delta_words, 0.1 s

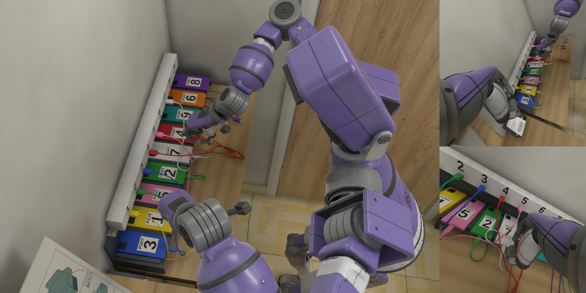R -64 1083 781, -1 99 -11, -96 2 29, 5, tips 18 32 106, 18 61 108, 7 43 74, -10 40 66. L -70 816 380, 0 100 0, 58 0 -82, 5, tips 17 -32 106, 18 -62 108, 6 -43 74, -10 -41 66. Base. Camera 2078, 0 82 58, 100 0 0

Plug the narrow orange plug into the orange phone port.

R right 22 down 4 away 12 tipaway 1 ccw 21 close 1t501500500i500500500m500500500r500500500 L up 1 tipaway 0t500500501i500500499m500500500r500500500 B500500500
